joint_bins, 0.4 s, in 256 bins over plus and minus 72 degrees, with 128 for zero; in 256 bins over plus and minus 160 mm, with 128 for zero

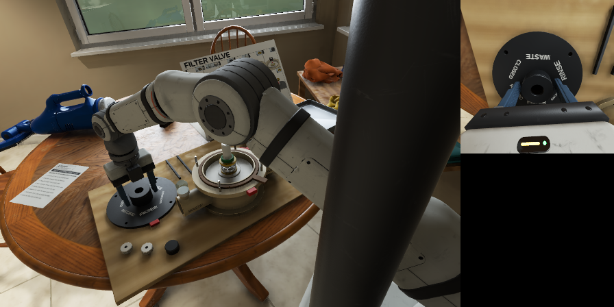R joints -90 53 61 0 66 17, 64 695 40, -1 0 -100, 96 -30 -1, 70. Torso joints 355. Base. Camera -214 145 529, 64 51 -57, 56 -82 -10

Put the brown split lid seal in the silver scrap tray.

129 120 125 128 139 123 80 128 128 128 128
